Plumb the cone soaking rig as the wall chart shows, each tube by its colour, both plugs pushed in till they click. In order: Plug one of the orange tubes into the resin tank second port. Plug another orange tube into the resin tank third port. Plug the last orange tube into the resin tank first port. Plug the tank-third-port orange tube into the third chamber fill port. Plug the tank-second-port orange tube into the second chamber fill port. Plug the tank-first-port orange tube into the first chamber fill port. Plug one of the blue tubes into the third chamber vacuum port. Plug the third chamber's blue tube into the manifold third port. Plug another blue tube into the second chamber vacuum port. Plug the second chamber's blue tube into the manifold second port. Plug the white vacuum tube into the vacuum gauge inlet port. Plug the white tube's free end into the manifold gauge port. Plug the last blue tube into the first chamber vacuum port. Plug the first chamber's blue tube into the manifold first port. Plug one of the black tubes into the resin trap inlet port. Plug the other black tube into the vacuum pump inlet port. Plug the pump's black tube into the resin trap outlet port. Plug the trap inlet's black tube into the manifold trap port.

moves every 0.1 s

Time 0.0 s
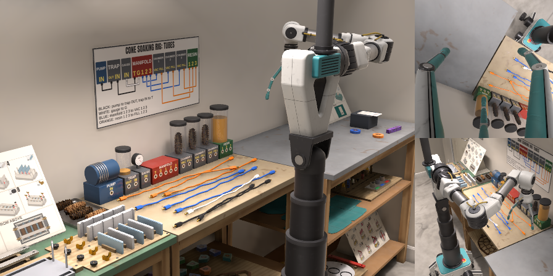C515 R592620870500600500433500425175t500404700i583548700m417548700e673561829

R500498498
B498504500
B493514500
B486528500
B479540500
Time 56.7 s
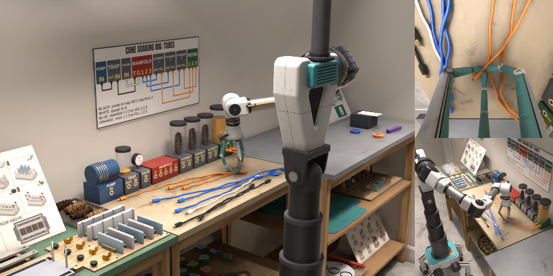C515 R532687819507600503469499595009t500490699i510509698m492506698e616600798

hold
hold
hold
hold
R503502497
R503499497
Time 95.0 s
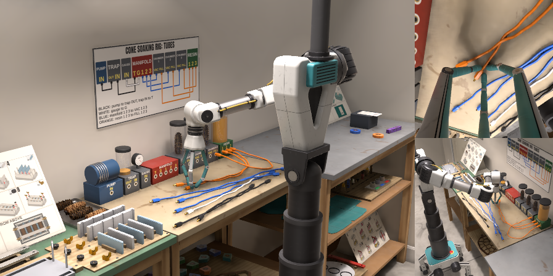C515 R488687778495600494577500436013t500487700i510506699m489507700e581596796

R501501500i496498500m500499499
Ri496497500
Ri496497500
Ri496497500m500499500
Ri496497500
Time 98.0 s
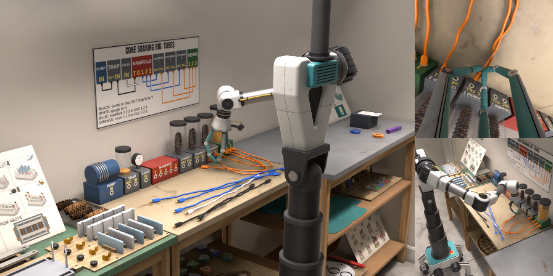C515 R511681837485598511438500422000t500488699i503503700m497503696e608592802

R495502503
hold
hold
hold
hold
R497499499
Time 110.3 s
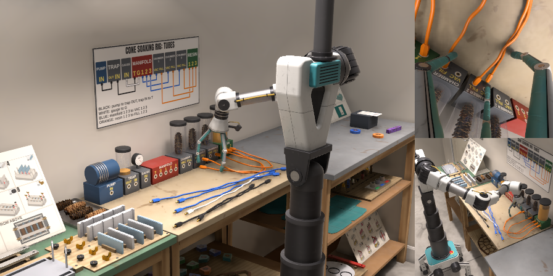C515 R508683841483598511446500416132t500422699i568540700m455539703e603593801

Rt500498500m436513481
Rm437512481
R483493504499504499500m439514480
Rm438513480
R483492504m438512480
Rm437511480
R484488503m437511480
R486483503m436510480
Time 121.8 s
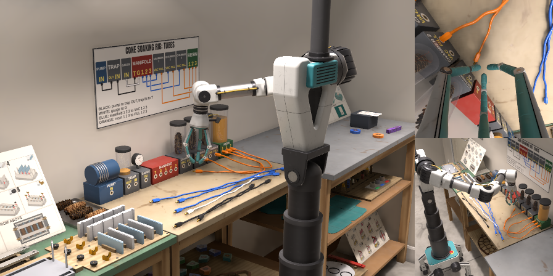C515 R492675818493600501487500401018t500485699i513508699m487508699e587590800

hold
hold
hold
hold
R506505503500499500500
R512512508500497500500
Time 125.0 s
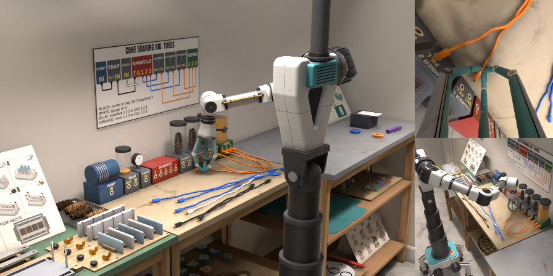C515 R499685823491600501491500400003t500487699i502501700m494504698e593593800

R500489493501520504500t500523491i472484484m524486488
R499493493501523504500t500514495i482490491m512492495
R498495493501525504500m511493495
R497496493501525504500i482490491
R497496493502525504500
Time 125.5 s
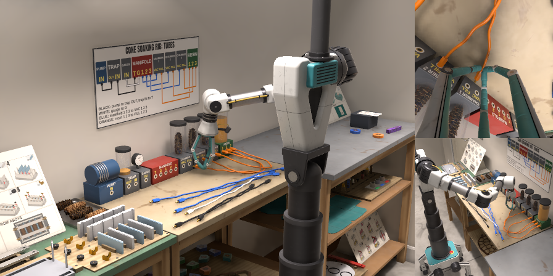C515 R498683821487599506459500409001t500487699i502501699m496504697e597595801

R497497494502522504500
R496498496502518503500
R496498498501512502500t500499501i499500500m499499503
R495500500501507501500
Ri499500500
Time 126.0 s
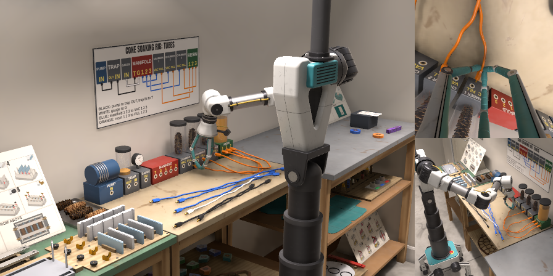C515 R496682820485598512438500422005t500485700i503502700m494505700e597597800

Rt500501499m504496500
R499499499m505496499
Rm506496499
Rm506495499
Rt500507498i490496496m508494496
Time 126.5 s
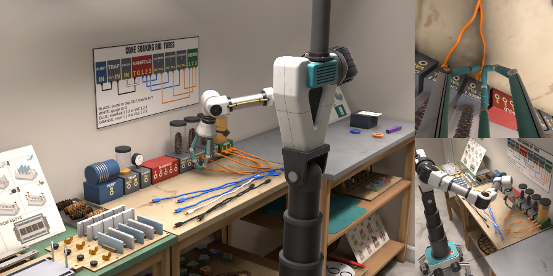C515 R496682821485598512437500422005t500484700i505501701m496504701e597597800

Rt500514495i480490491m517489491
Rt500516495i478490490m519488490
Rm517489491
hold
Rt500514495
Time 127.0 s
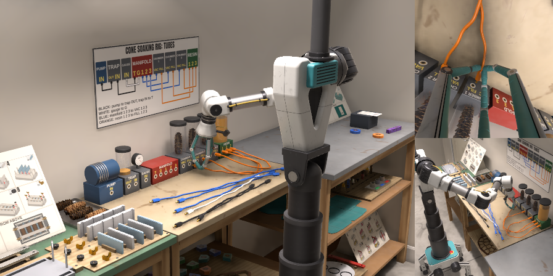C515 R496682821485598512437500422002t500486699i505500700m498502699e597597800

hold
hold
R498498502
R495498505
R493497506
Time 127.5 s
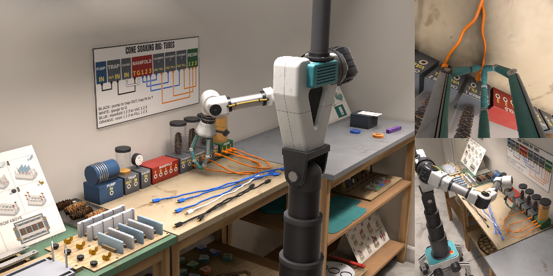C515 R495682822485598512437500422002t500486699i505500700m498502699e596597800

R494498505
R495498504
R496498503
R496498502
R496498501
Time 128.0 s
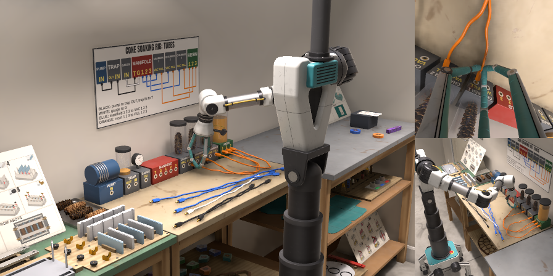C515 R493682824485598512437500422002t500486699i505500700m498502699e593597799

R497497498501502501500
R496496496502505502500
R496495495503506503500t500517494i475489488m521487489
R495495495504506504500t500520492i472487485m524485486
R495495497503504503500t500523491i468485483m528483484
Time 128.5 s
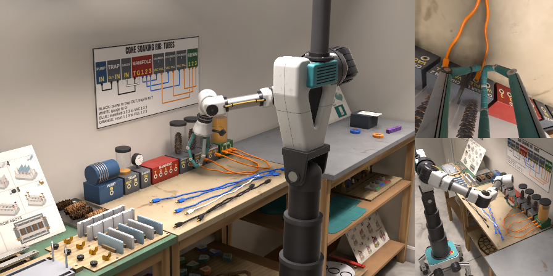C515 R491681823483597516433500426002t500486699i505500700m498502699e594598799

R495497499t500526489i465483480m531481481
Rt500529487i462481477m534479478
R496498500t500530487i460480476m535479478
hold
Rm535479478
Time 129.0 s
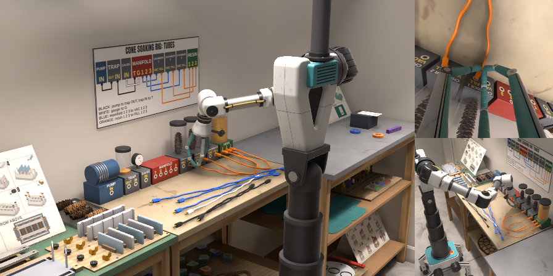C515 R490681823482597517431500428001t500486699i504500700m498502699e593598799

hold
hold
R499498500501499501500
R498499501
R496498503502498501500
R492498504501499501500
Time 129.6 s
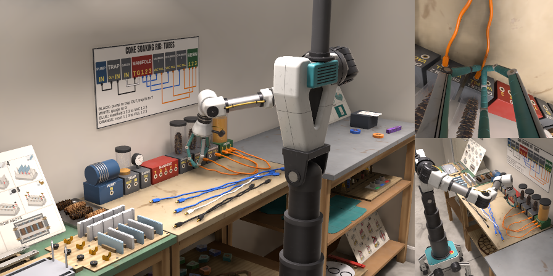C515 R490681823482597518432500427001t500486699i504499700m499502699e593598799

R490497505
R489496507
R489496507
R492497504
R496496501
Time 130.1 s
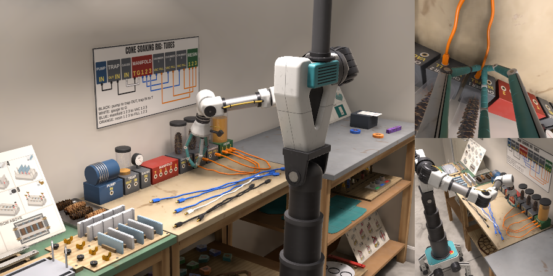C515 R489681825482597517432500427001t500486699i505499700m499502699e591598798

R500497498e506496502
R501497498
R502497497
hold
hold
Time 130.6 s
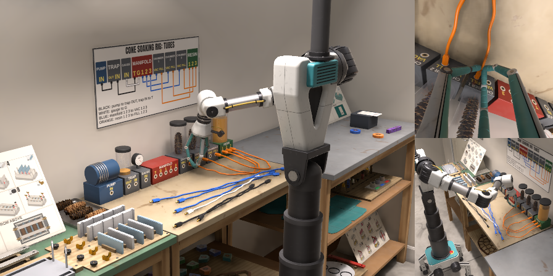C515 R489681824481597518432500427001t500486699i504499700m499501699e593597799

hold
Rt500527488i464483479m531481481
Rt500516494i481492490m515491491
Rt500503499i502504498m495502499
R500498499t500498501i509508500m488506501
Ri511508500m487506501
hold
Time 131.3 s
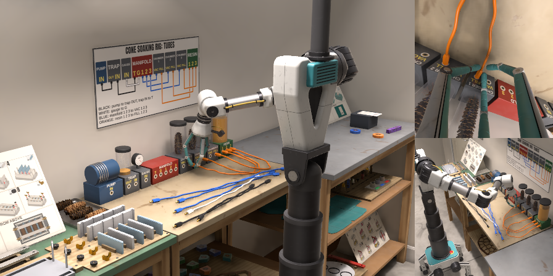C515 R489681824481596518432500427017t500484700i514508699m489507699e593597799

Ri502502500
Ri499500500m494502501
hold
Rm494502502
R500496498m493503502
R501491497
R506483496500502499500
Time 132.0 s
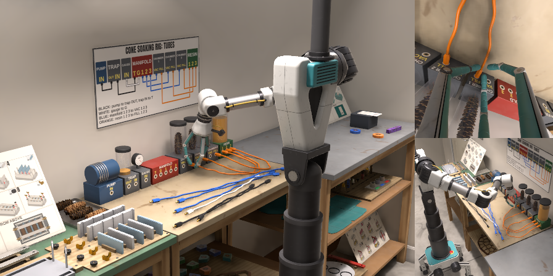C515 R489680824480596518432500427022t500484700i514508699m483510700e594597799

R513475494500505499500m496501501
R523472493499513499500m502499499
R533474494498522498500m504498499
R540481496497529498500
R544487499497532498500
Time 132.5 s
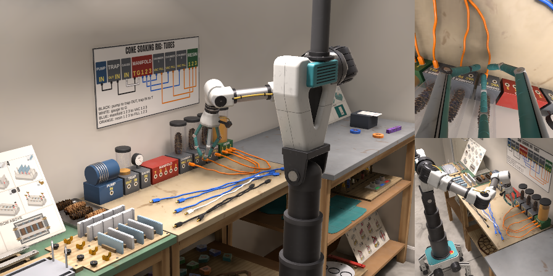C515 R502670822487597520415500448020t500484700i514508699m486508699e601594801

R546493500497533498500
R546495500497534498500
R545498500496534498500
R545498500496534499500
R546500500496534499500e529494500
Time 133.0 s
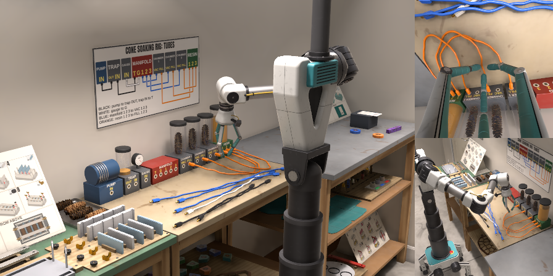C515 R522669823499598518400500496020t500484700i514508699m486508699e613594801

R546500501497534500500
R546501501496534500500
R546501501496534501500
R546500501496534501500
R547500501497534501500
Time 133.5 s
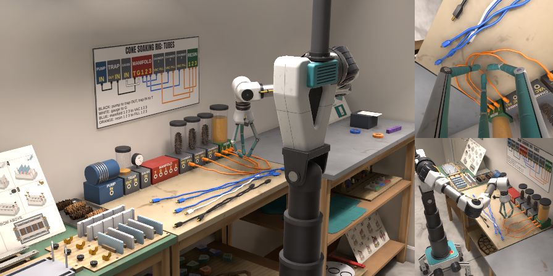C515 R543670823505599511411500545020t500484700i514508699m486508699e628590800

R545500501497532501500
R542500500498530501500
R535500500498525501500
R526500499498519501500
R518499499499513501500
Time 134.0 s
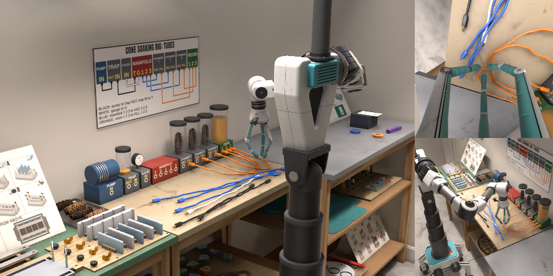C515 R559670824507600506435500576020t500484700i514508699m486508699e641585797

R511499499499508501500
R507499499
R503499499500502500500
hold
hold
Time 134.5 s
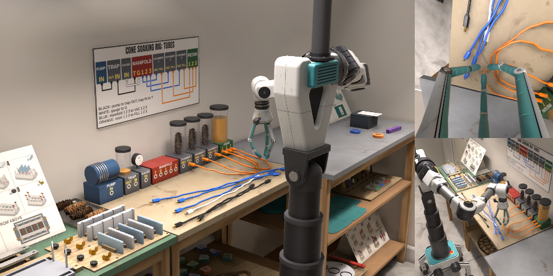C515 R561671824507600505439500579020t500484700i514508699m486508699e644584797

hold
R506506490500503500500
R512515480500505500500
R518525470500508500500
R519531467500508501500
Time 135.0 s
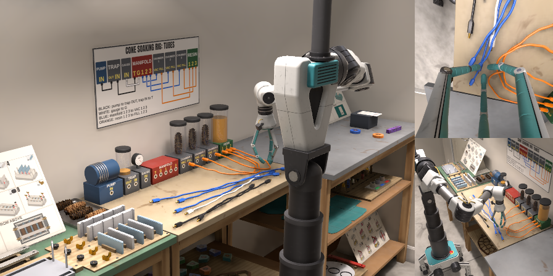C515 R565677817507600504445500583020t500484700i514508699m486508699e647584795

R515531474501507501500
R509527484
R504519493500502500500
R501512497
hold
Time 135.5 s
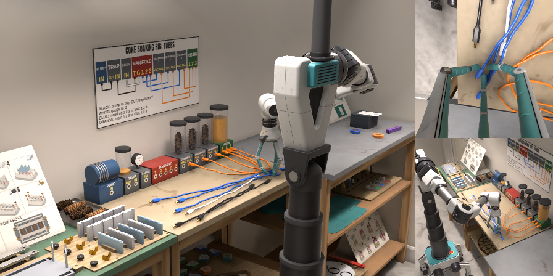C515 R569687812507600504449500586020t500484700i514508699m486508699e650586794

hold
hold
R499501498t500504499i498499500m502499500
R498503497t500506499i496498500m504498500
R498503497t500506500i496498500m504498500
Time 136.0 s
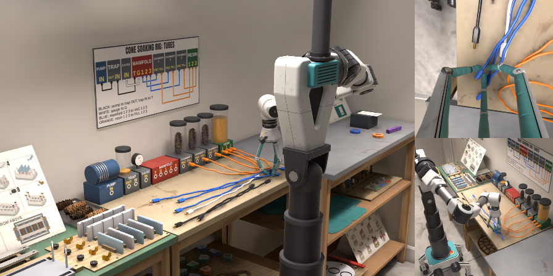C515 R568687812506600504449500586014t500488699i511507699m488508700e649586793

Rt500499500i496497500m504497500
Rm501499500
Ri496497500
R500501498i496498500
Ri496498500
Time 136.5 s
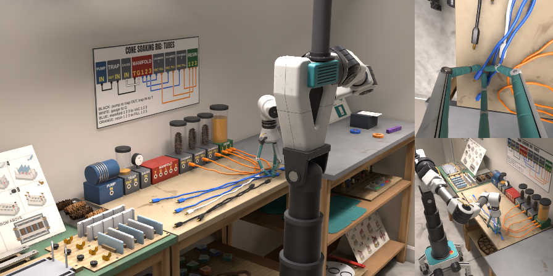C515 R568688812506600504449500586011t500486699i506504699m488508700e649587793

Ri496498500
R501499499i496498500
R500496498i496498500
R500492499i496497500
R497481500500498500500i495497500
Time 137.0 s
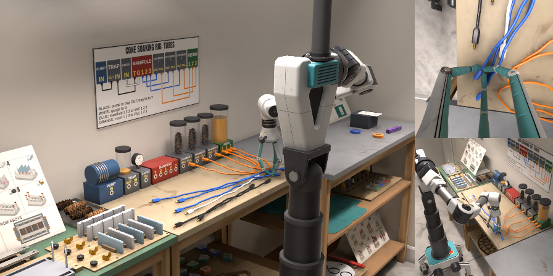C515 R568686812507600504449500586009t500485700i504502700m488507700e649587794

R493470503501495499500i498499499m502498499
R481465510501487499500t500512496i486491493m515491494e489494507
R470467518501478498500t500523491i473484484m528483486e478501510
R464474523502471498500t500530486i463478476m534480480e471506511
R464482523502468497500t500522491i471483483m522487488e470508510
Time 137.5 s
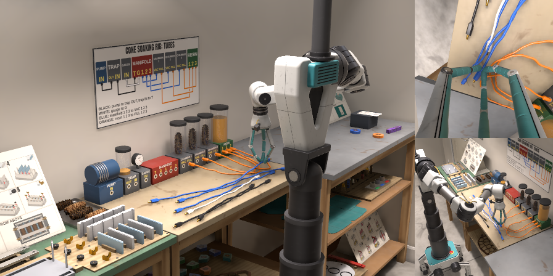C515 R558674819507599508427500569000t500488698i503501699m497502696e643586797

R468489520503466498500t500514495i481489490m511493495
R472493518503465498500i481490491m511494496
R475496516502465499500i481489490m512493495
R477498515502465499500t500515495i480488490m513492495
R479499514502465500500t500498501i499500500m496502503
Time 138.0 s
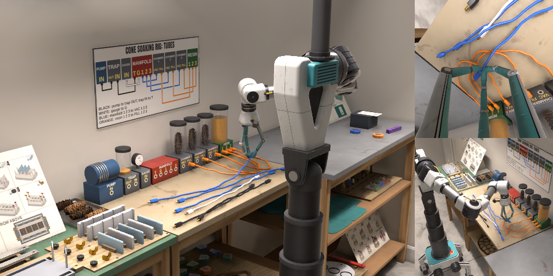C515 R546672827504599513403500523001t500487699i503501700m496502696e633589799

R480501513502465500500m498501504
R481501513503465500500m500500502
R481501513503465501500m504498500
R482502512502464501500m506497499
R483502512502465501500
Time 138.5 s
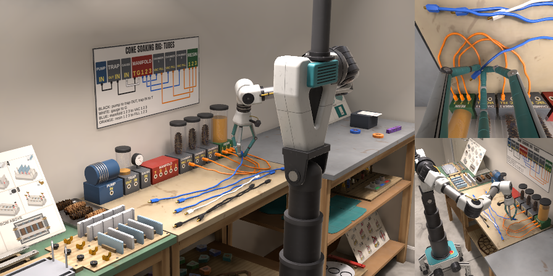C515 R537673834495599516404500471005t500484700i503503700m493503700e629589800

R482502513502465501500m506497499
R480503515502465501500i499499499m507497499
R476506519502465501500
R472511522502467501500t500507498i492495496m510496496e475503504
R470515523501476501500t500514495i482489492m518490491
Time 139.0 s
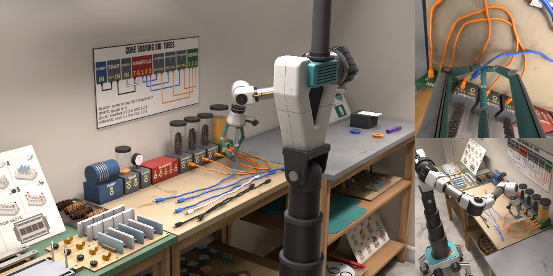C515 R526677842486598513431500428004t500485700i504502700m495502701e623590801

R471515522501486501500t500516494i480488490m520489489
R478513516501494500500t500518493i477486488m523488488
R485509511t500521492i473485486m526486486
R492504505501499500500m527486485
R496501502t500521492i472484485m527485485
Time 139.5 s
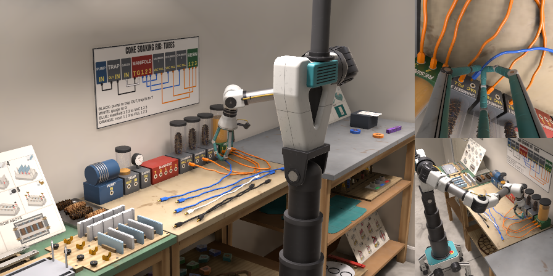C515 R518682848485598512437500422002t500486699i503502700m496501700e612593801

R498500500t500522491m528485484
Ri471483484m529484484
Rt500523491i470483483
Rm530484483
Rt500524490i469482482m531483482
Ri468482482
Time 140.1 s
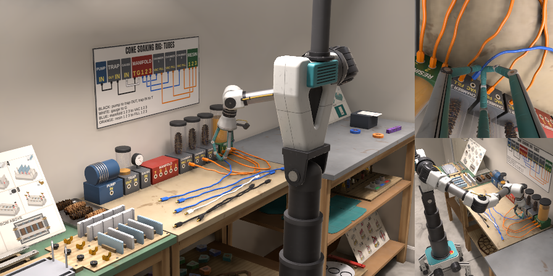C515 R518682848485598512437500422001t500487699i503501699m496501700e611593801

R499498498t500525490i467481481m532482481
R496499496t500526489m533482480
R493500496i466481480m534482480
R490501496t500527488i465480479
R490501498m535481479
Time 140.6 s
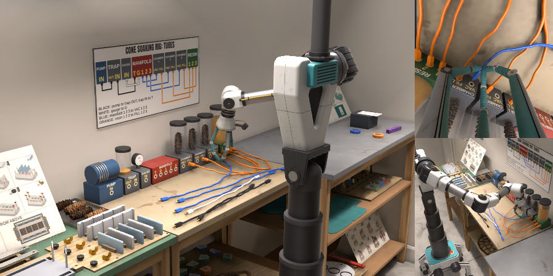C515 R516683848485598512437500422001t500487699i503501699m496501700e609594801

R491500500t500528488i464480478m536481478
R493499502i463479478m536480478
R495498502t500529487i463479477m537480477
R496498502i462479476
R496498501
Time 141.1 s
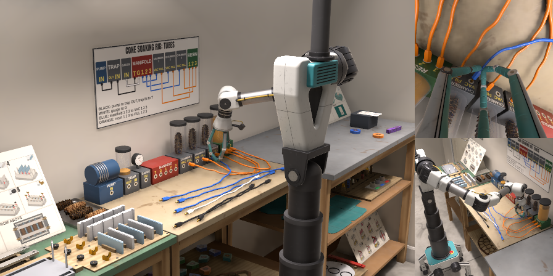C515 R513683849485598512437500422000t500487699i503501699m496501700e606595801

R498497502500498500500i462479477
R500495502500494499500
R501493504499490499500
R501492504499488499500
R500493504499489499500
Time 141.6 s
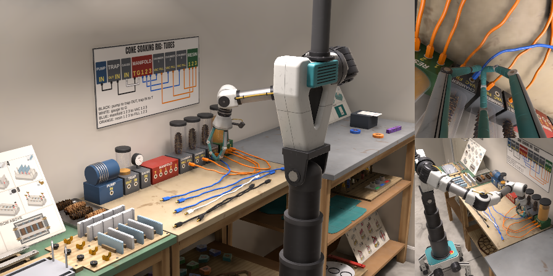C515 R513682850486598510445500417000t500487699i503501699m496501700e604594801

R498494504
R496496503
hold
hold
hold
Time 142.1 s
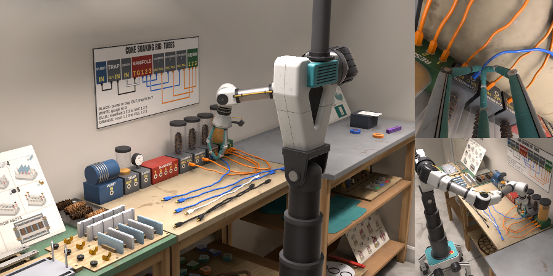C515 R513682851486599508450500414000t500487699i503501699m496501700e603593801

R498496500
R497495500
R495495501
R492495503
R489495505
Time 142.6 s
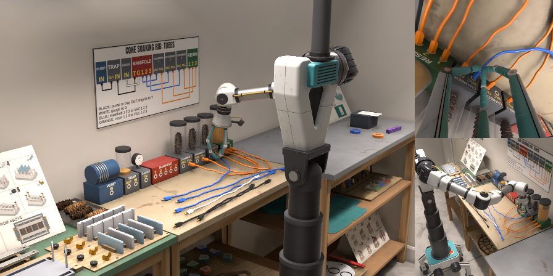C515 R513681851486599508449500414000t500487699i503501699m497501700e602593801

R487495506
Rt500526489i466480480m534481480
Rt500524490i468482482m531483482
R496496501t500519493i474485487m525486487
R500497498t500513496i481489491m518490491
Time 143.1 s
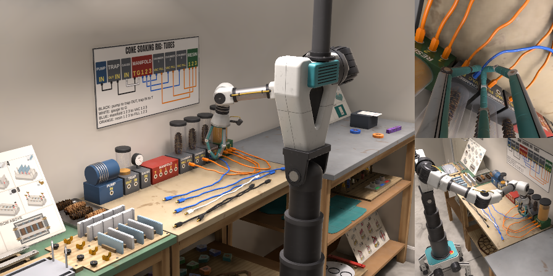C515 R512681852487599508449500414001t500487699i503502699m497502700e599593801

R502497498t500508498i488493495m512494495
R502498498t500507498i489494496m510495496
hold
hold
hold
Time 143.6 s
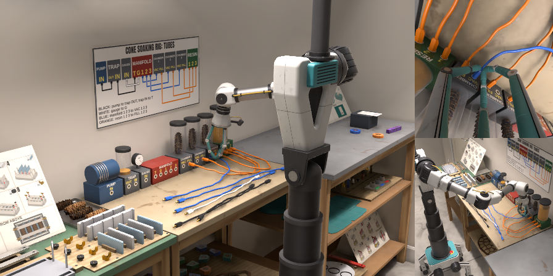C515 R512681852486599508450500414003t500486699i503502700m496502700e602593801

Rt500505499i494497497m506498497
Rt500501500i503502499m497503499
Rt500499500i510505499m492506499
Rt500498500i511505500m492505500
R500498498t500498500i511505501
Ri504502501
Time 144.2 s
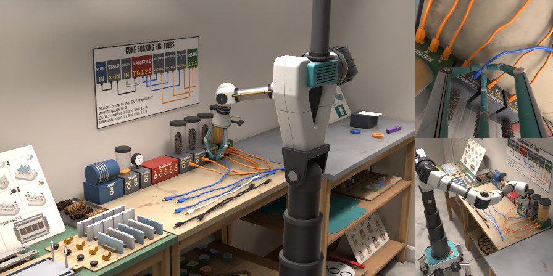C515 R512681852486599508450500414019t500484700i514508699m487507700e602593801

Ri500500501
Ri498499500
hold
R501497498
R502493497
R503487496
R503478490500498500500
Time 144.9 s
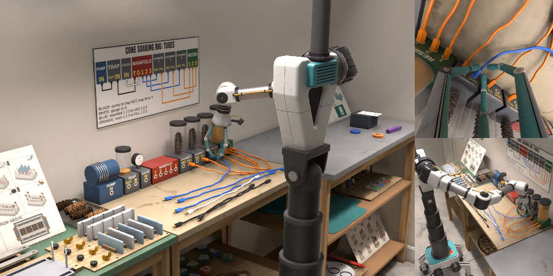C515 R512679851486599508450500414019t500484700i514508700m487508700e603593802

R501471482500496500500
R492471465499490500500e508488504
R482476450499484499500
R474484440499480498500
R469491437499479498500
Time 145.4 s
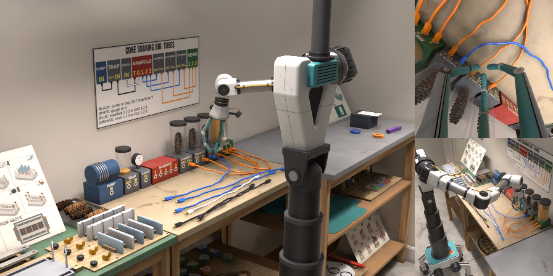C515 R508669837485599506465500406019t500484700i514508700m487508700e606589803

R469496436499478498500
R469498436499478498500
R469499435500478498500
R469500435500478499500e472504496
R469500436500478499500
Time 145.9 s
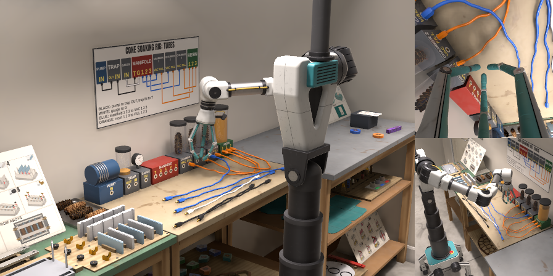C515 R494669809487599501497500400019t500484700i514508700m487508700e595591801

R469500437500478499500
R468500436500478498500
R469501436500479498500
R469501436500479498500
R469500436500478499500
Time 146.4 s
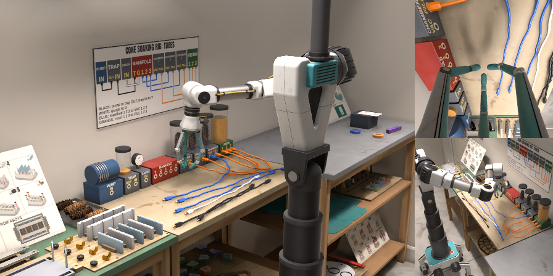C515 R482670784490599497526500403019t500484700i514508700m487508700e579594797

R469500436500478499500
R469500437501479499500
R471500441501480499500e458499479
R474500447501482499500
R480500458500486499500
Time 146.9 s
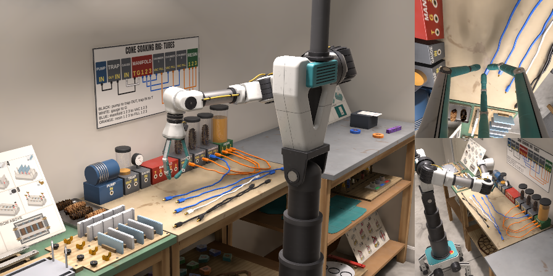C515 R468670755493600495557500418019t500484700i514508700m487508700e560594788

R486500469500490500500
R491499480500494500500
R495499488500496500500
R497499493
hold
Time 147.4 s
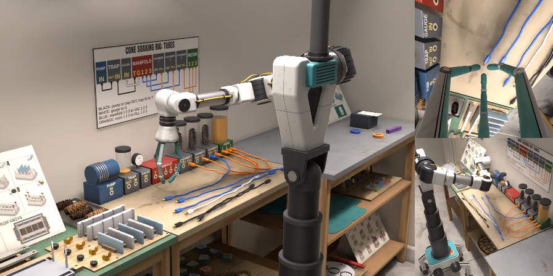C515 R464670747494600495565500424019t500484700i514508700m487508700e554595784

hold
hold
R507508501
R513518503
R518530505500499501500
